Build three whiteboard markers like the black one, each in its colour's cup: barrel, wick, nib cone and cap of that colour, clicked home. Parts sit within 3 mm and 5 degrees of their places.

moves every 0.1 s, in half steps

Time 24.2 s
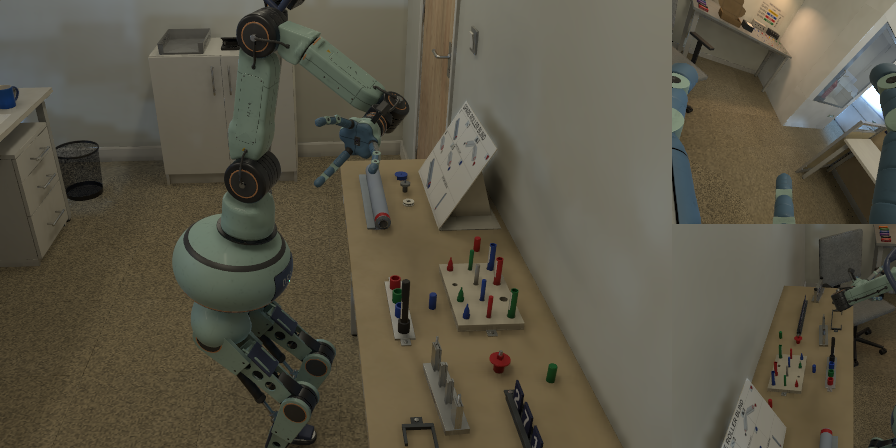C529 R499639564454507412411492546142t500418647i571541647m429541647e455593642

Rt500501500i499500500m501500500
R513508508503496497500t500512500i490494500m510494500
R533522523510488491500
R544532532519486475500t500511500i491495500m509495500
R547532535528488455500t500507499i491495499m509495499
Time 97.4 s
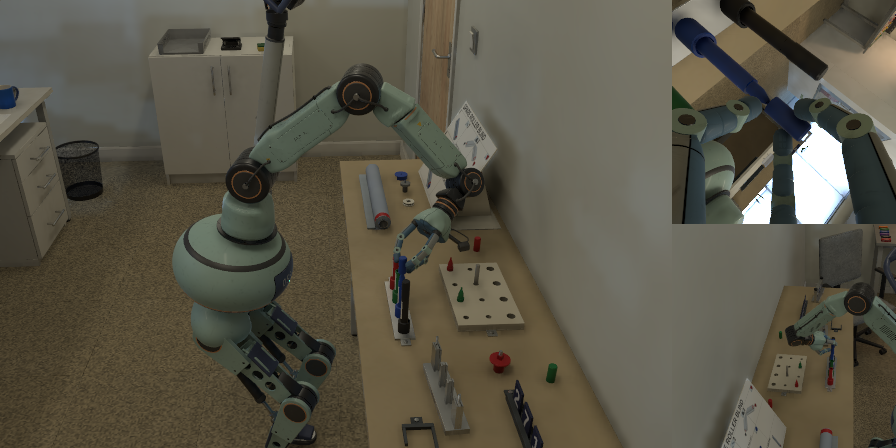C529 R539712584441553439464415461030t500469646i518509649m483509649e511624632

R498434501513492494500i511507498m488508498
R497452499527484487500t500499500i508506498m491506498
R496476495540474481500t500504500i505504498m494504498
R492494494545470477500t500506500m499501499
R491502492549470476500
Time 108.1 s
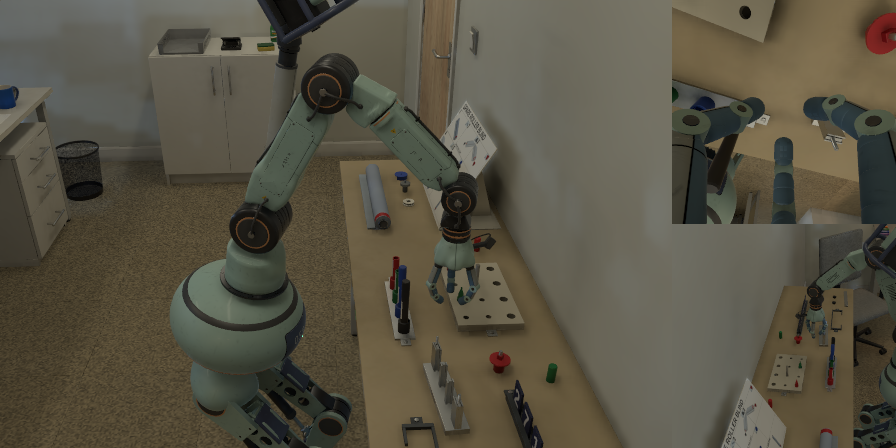C529 R562720560499600499489499401038t500473646i524514646m477513647e496602573

R531532595
R531532595
R533532594
R533532592
R528530583
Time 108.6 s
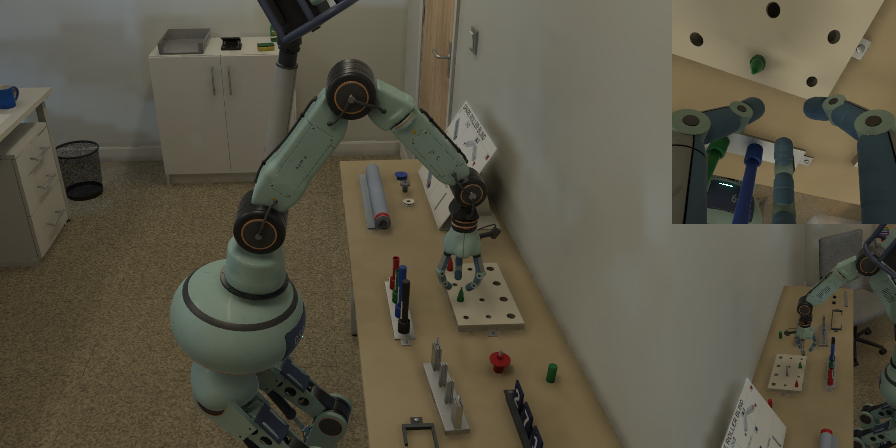C529 R571729585499600499489499401038t500473646i524514646m477513647e506607580

R523526568
R517522549
R510512526
R503504510
R500500500
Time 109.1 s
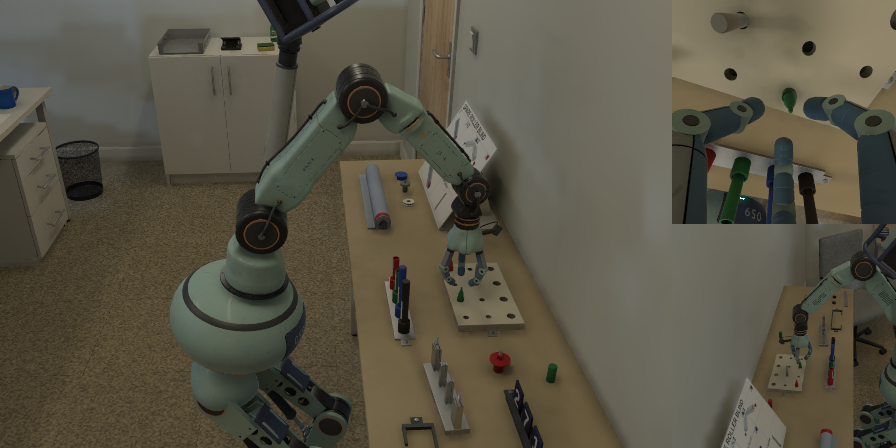C529 R574732595500600499489499401038t500473646i524514646m477513647e511611584

R499500498502500499500
hold
hold
hold
R503516495t500505500i496498500m504498500
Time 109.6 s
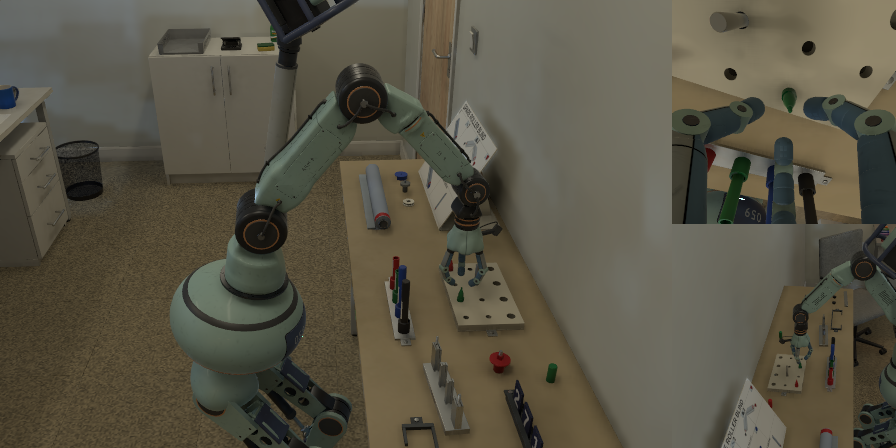C529 R574733594500600500489500401038t500473646i524514646m477513647e511610584

R503530491
R502538493m504498500
R501538497t500505500i496498500m505498500
R500534500i496498500m504498500
R500528500t500505500m504497500
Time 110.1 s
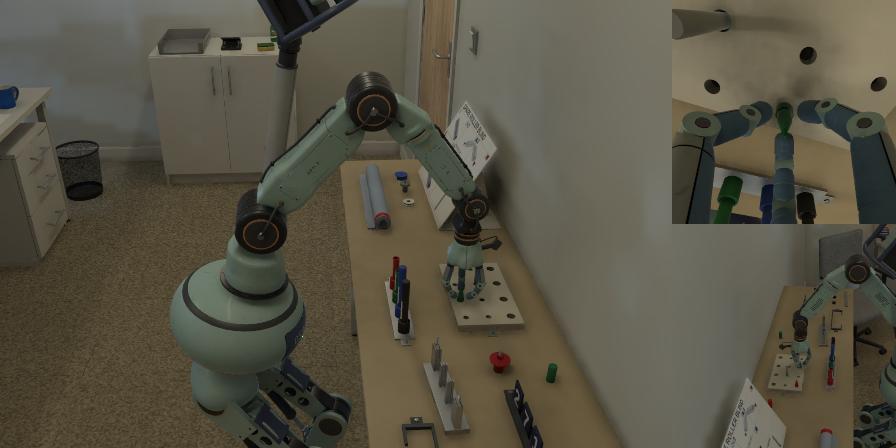C529 R574743593500600500489500401023t500481646i518511646m483510647e516615584

R500516500t500505500i496498500m504497500
Rt500505500i496498500m504497500
Rt500505500i496498500m505498500
Rt500505500i496497500m505498500
Rt500505500i496497500m505497500
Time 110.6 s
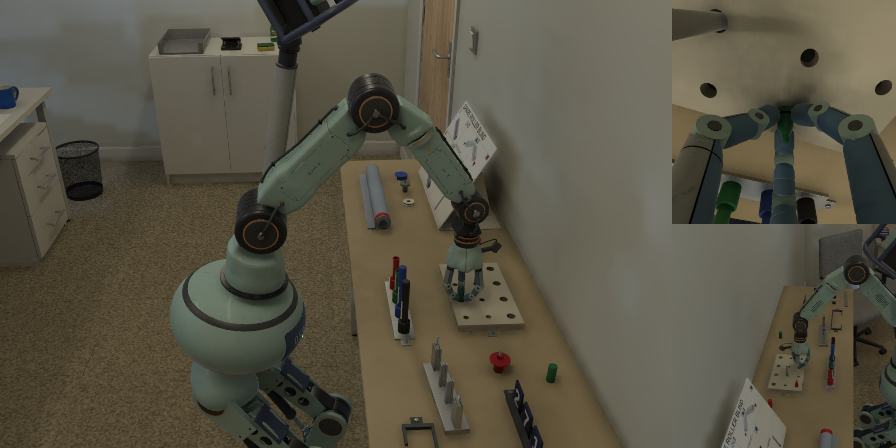C529 R574744593500600500489500401011t500488647i513508647m488507647e517616584

Rt500499500i496497500m501499499
Rt500504498i496498498m506496497
Rt500512493i486492491m515491490
Rt500517491i482490488m520489487
hold
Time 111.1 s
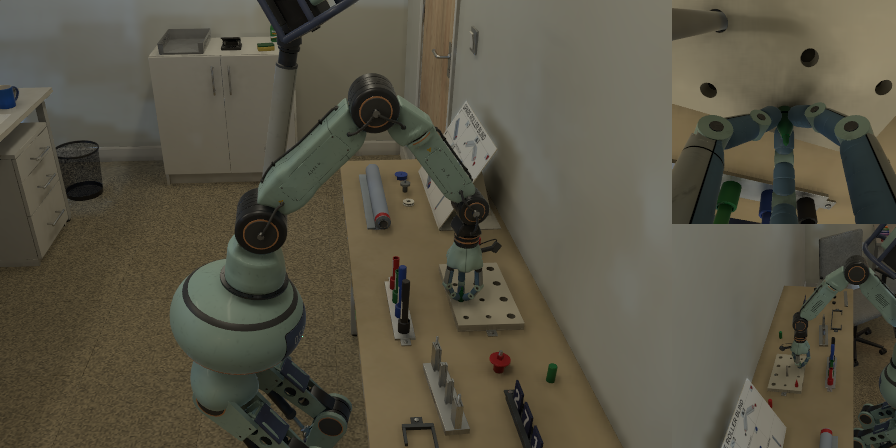C529 R574744593500600500489500401008t500489646i511506646m490506646e517616584

R500496500
R500480500
R500460500
R494436500m519488488
R482422501
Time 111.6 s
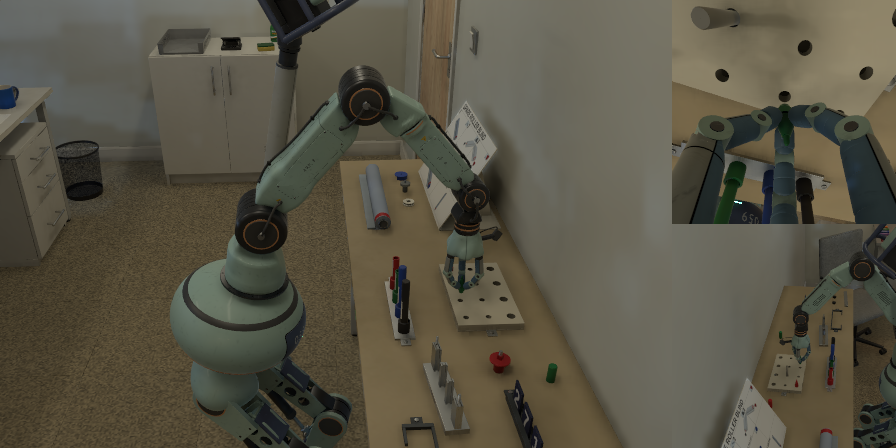C529 R573733593500600500489500401007t500489646i511507646m490506646e512611584

R451432505i482489488m520488487
R423446509t500517490i479488485m522487484
R409462509t500515492i482489488m519488487
R402470509t500517490i479488485m522487484
R402478509t500519489i478487484m524485482
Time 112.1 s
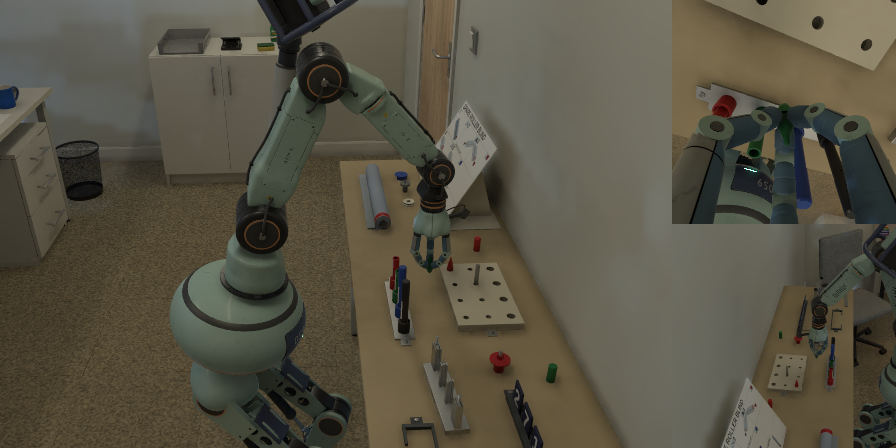C529 R551721595501600500489500401006t500490646i510506645m490506646e491599582

R409482509t500520488i477487483m525484481
R425488507
R445494504m523485482
R470498503t500517490i479488486m521487485
Rt500514493i484491490m516489489
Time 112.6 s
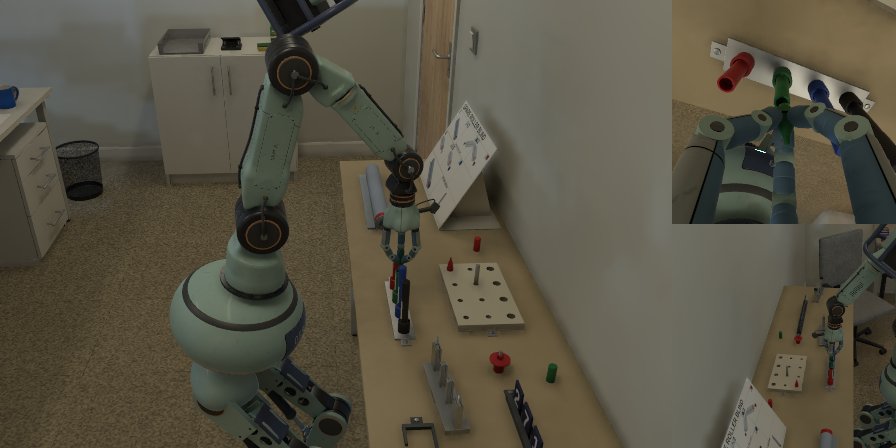C529 R535718596500600500489500401006t500490646i511506646m491506646e476594580

hold
Rt500514492i483490489
hold
hold
R496506501
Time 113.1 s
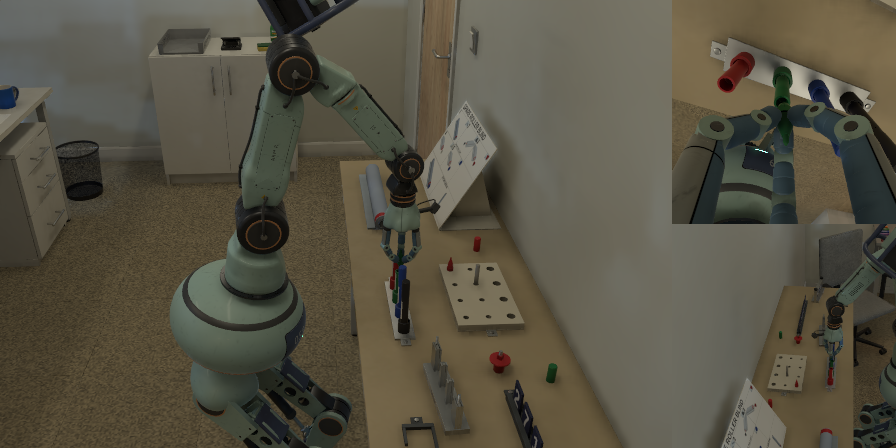C529 R536718596500600500489500401007t500489646i511506646m490505646e476594580

R495512504
R497516503
R500516500
R500516500
R500518500
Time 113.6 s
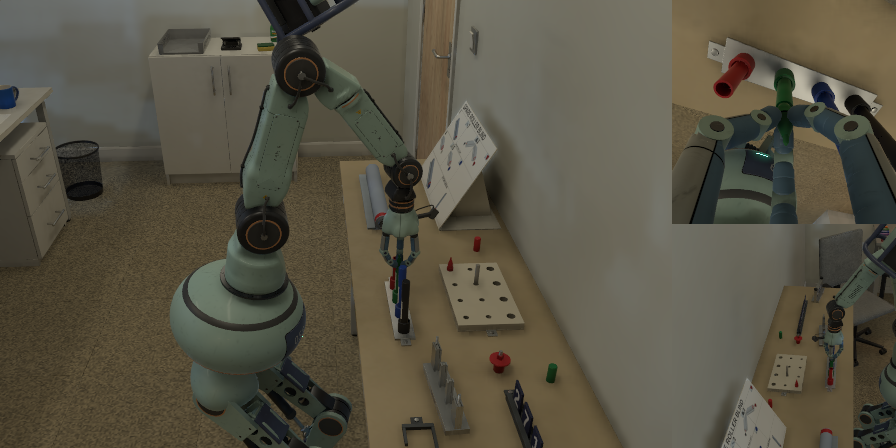C529 R535723597500600500489500401007t500489646i511506646m490505646e479595581

R500518500
R500518500
R500518500t500516491i482490488m519489487
R498524501t500517490i480489486m522488485
Rt500520488i478488484m523487483
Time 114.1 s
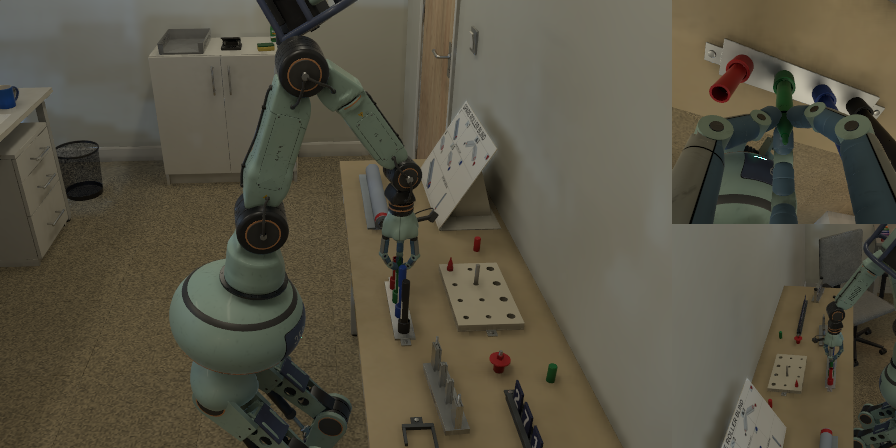C529 R535724597500600500488500401006t500489646i511505645m491505645e481595581

R500520500i477487484m525486483
R500510500
R500498500
R500498500
R500498500t500518490i479488486m522488484
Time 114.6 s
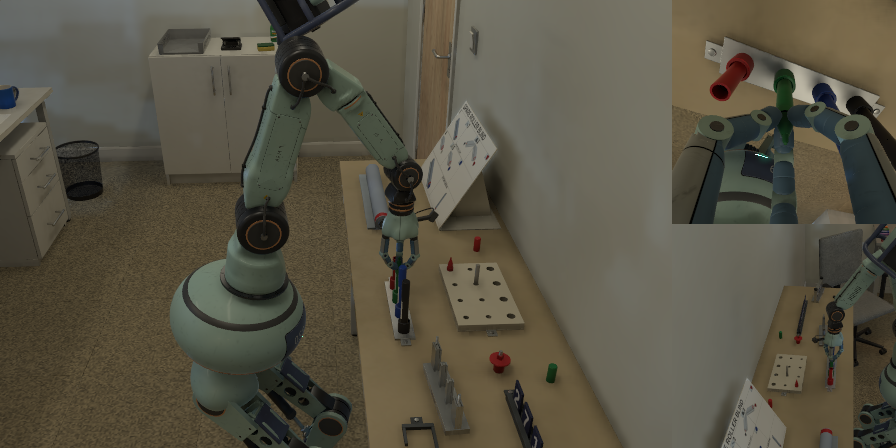C529 R535724597499600500488500401006t500489646i511506645m491505646e481595581

Rt500514492i483491489m517490488
hold
hold
hold
Rm518490488
Rt500510495i487493493m513493492
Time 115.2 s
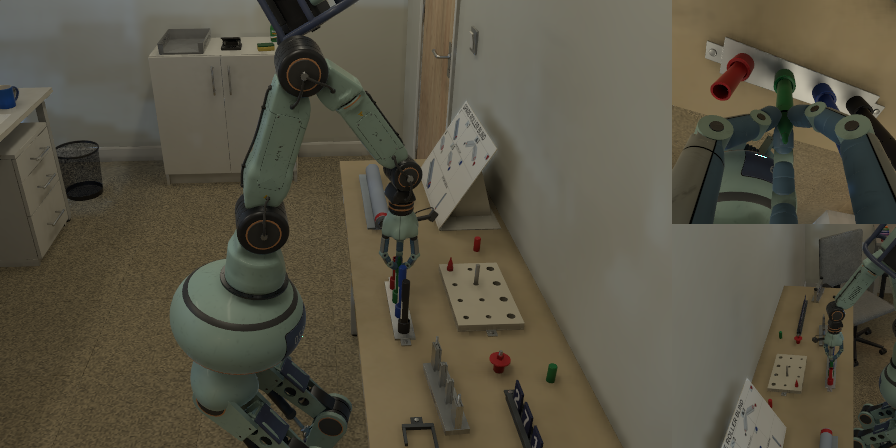C529 R535724597500600500489500401007t500489646i511506645m491505646e480595581

Rt500503499i496498498m504498498
R500498500t500499500i501501500m499500500
R500496500t500497500i503502500m498501500
R500490500t500494500i504503500m495503500
R500468500t500483499i514509500m486509499
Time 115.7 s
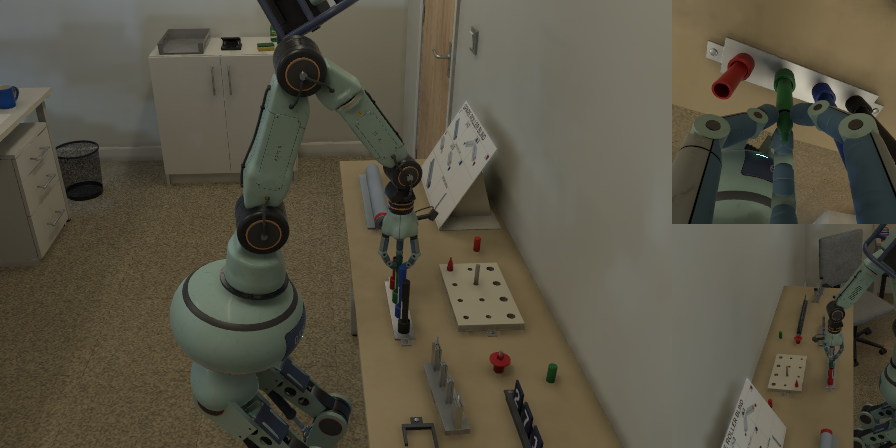C529 R535723597500600500489500401013t500485647i514507646m488506646e479595581

R503446497t500486500i512507501m487508500
R516438485500498500500i508505501
R534442468500494500500
R557470449500490500500
R575498433500486500500
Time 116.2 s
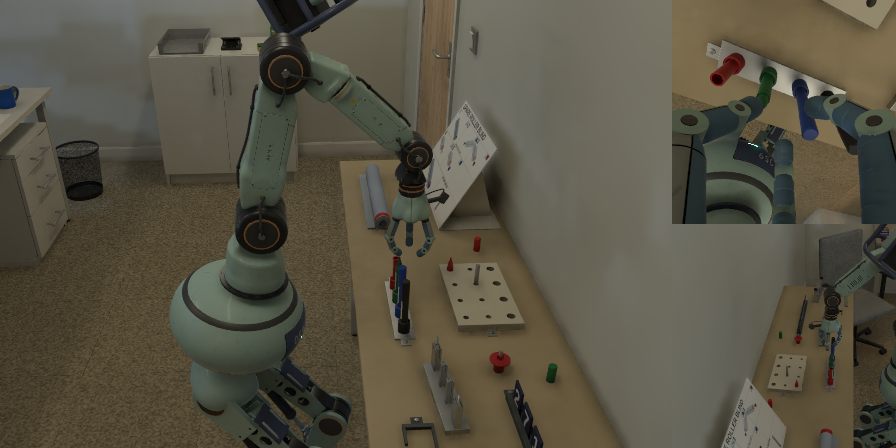C529 R540709592500600500492500400041t500471647i525514647m475514646e474594579

R581512425498482501500
R581514425498482501500
R581516425497482499500
R579516425499482498500
R581516425499480498500
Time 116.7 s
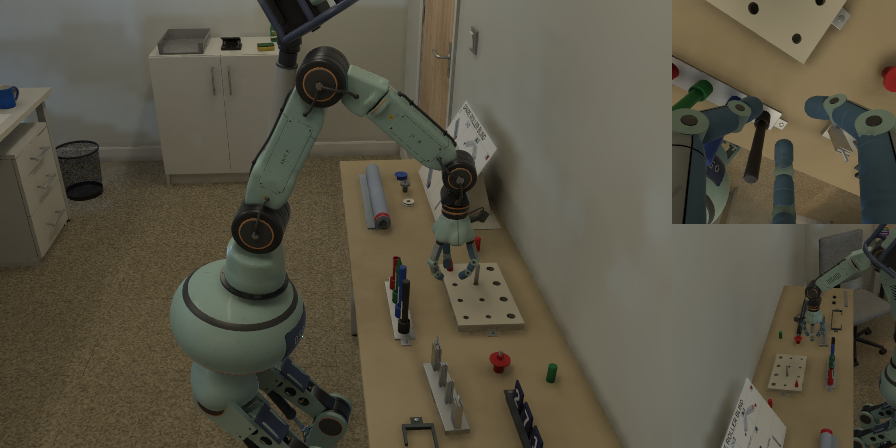C529 R562713572499600500508501400041t500471647i525514647m475514646e494600576

R583518424497480499500
R580516427497482499500
R582516427497482499500
R580516427499482498500
R580516427499482498500
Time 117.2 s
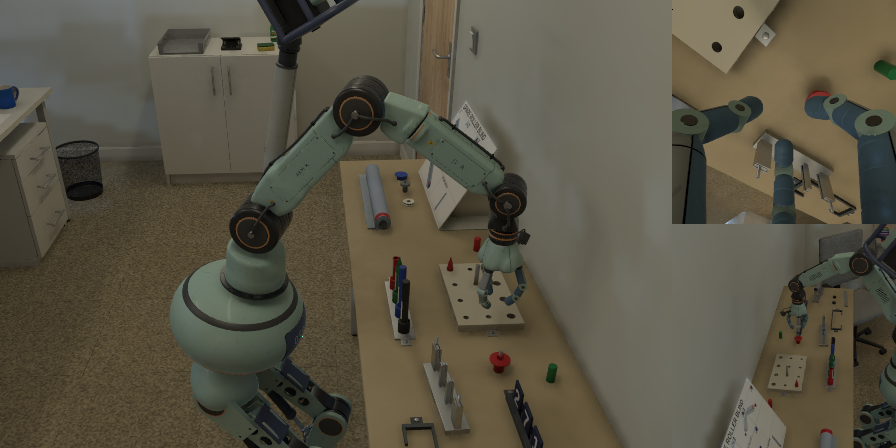C529 R587717550499600501527501404041t500471647i525514647m475514646e513613568

R581518425499482498500
R582520427497482499500
R577526432497482499500
R568536437499484498500
R556552449499486498500
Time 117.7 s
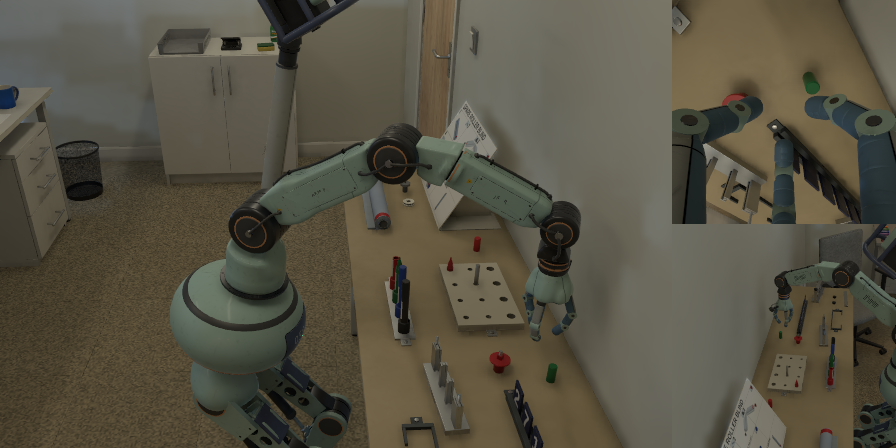C529 R608724530499600501543501410041t500471647i525514647m475514646e530636557

R543562462497490499500
R526560477497494499500
R512548490
R503526497
hold
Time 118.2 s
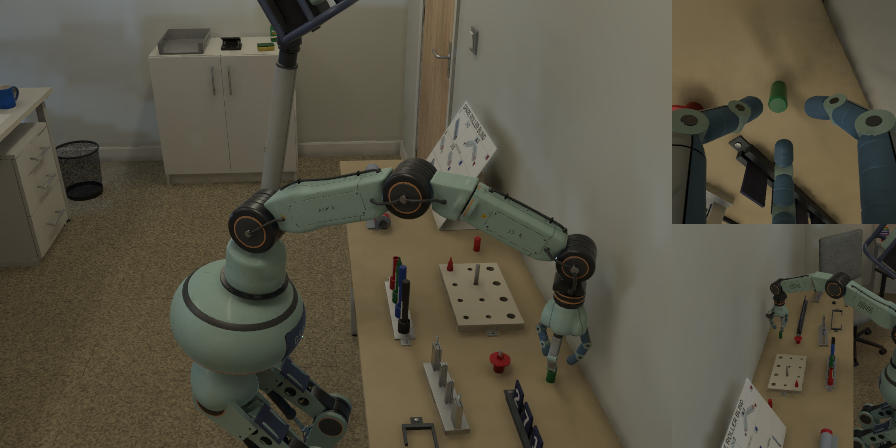C529 R615737525500600500548500412041t500471647i525514647m475514646e536650553

R500500500
hold
hold
R499516509t500505500i495497500m504498501
R498530515
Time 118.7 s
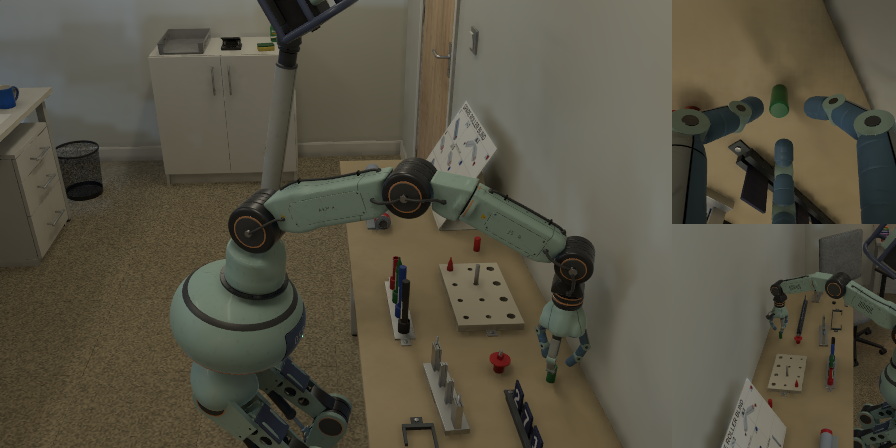C529 R615740526500600500548500412037t500473647i523513647m476514647e536650554

R497536511t500505500i495497500m504498500
R499532504t500505500i495497500m505497500
R501518502t500505500i495497500m505497500
R500506500t500505500i495497500m505497500
Rt500505500i495497500m505497500
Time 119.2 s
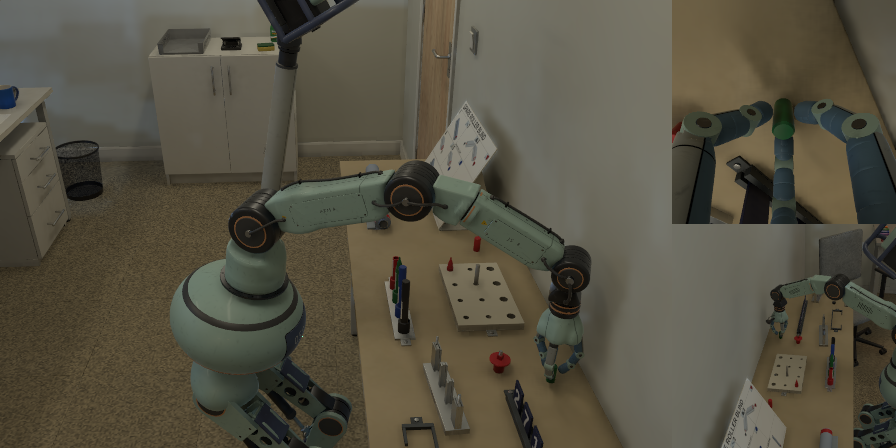C529 R614745527500600500548500412022t500481647i516509647m483510647e537652554

Rt500505500i495497500m505497500
Rt500505500i495497500m505497500
Rt500505500i495497500m505497500
Rt500505497i493496496m507496496
Rt500512493i483490489m517490489
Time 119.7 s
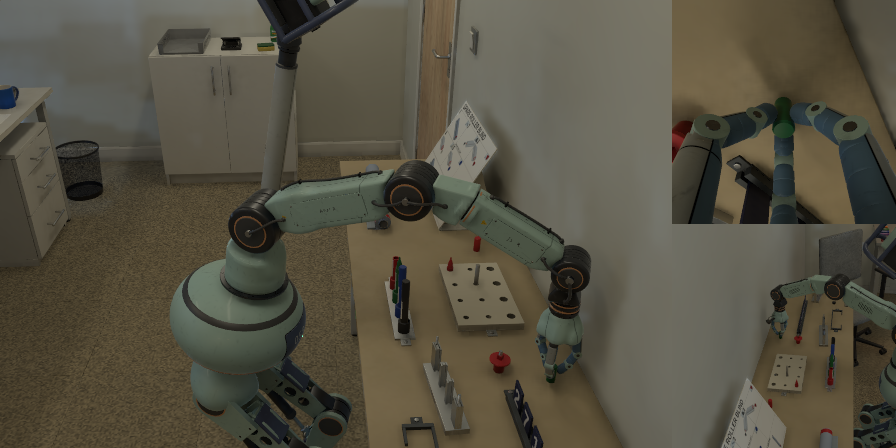C529 R614745527500600500548500412015t500485648i513507648m486508648e537652554

Rt500520488i474485480m526485481
Rt500521488i474485480m527485480
R500496500i474486481m526485481
R500474500
R500446500
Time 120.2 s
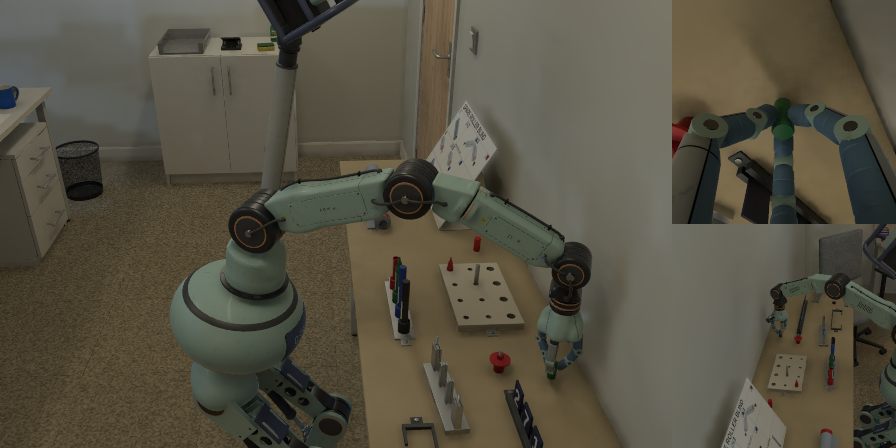C529 R614741527500600500548500412012t500486646i512506646m487507646e537651554

R499420503
R494406506
R477406520500502500500
R457420538
R439442554501502502500
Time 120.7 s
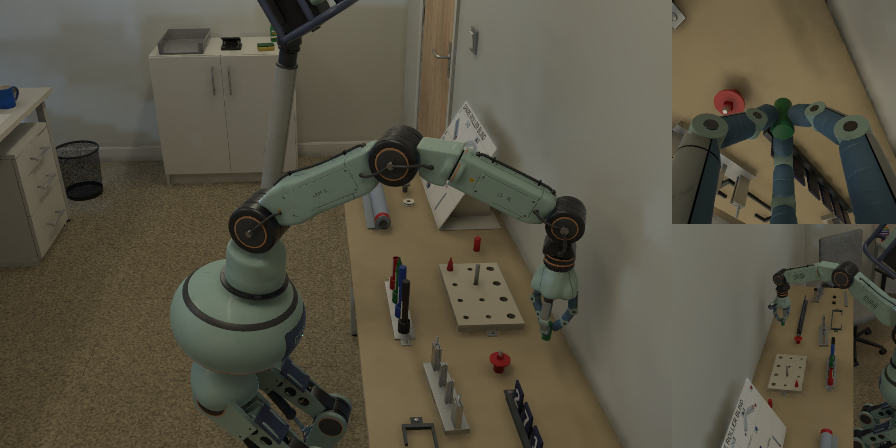C529 R608718533501600499547499412012t500486646i512506646m487507646e529634558

R428462564501504502500
R423478570
R422486572503502501500
R421490570503502501500
R421490570501502502500
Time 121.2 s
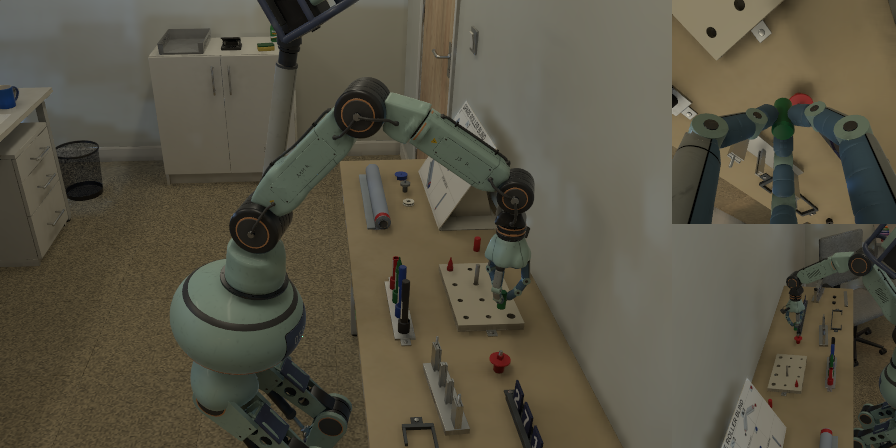C529 R586713551501600500545499411012t500486646i512506646m487507646e512613568

R421490570501502502500
R419490571501504502500
R421490570
R422490572503502501500
R422490572503502501500i475487481m526486481
